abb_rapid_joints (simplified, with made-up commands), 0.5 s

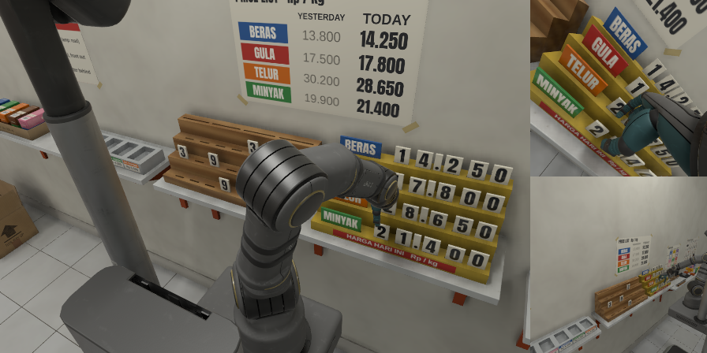R joints -42 -19 -62 138 -10 13 -14, 410 -100 973, 7 0 -100, 100 -4 7, 27, tips 12 13 104, 13 69 105, 6 37 62. Torso joints 542. Base. Camera -283 -259 1585, 67 46 -57, 51 -86 -9
MoveAbsJ [-41.8,-19.2,-62.3,138.2,-9.8,12.5,-13.9], v10, fine, tool0;
g_MoveTo 27.3;
Set_thumb [12.2,12.9,104.1];
Set_index [12.8,68.9,105.2];
Set_middle [5.7,36.7,61.7];
Set_torso [541.9];
Set_base [0.0,0.0,0.0];

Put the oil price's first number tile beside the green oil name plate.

MoveAbsJ [-16.2,-35.9,-36.2,140.4,-17.1,30.8,-6.3], v300, fine, tool0;
g_MoveTo 25.8;
Set_thumb [12.4,12.3,104.1];
Set_index [12.8,66.5,105.7];
Set_middle [5.2,36.7,62.2];
Set_base [-0.1,0.0,0.0];
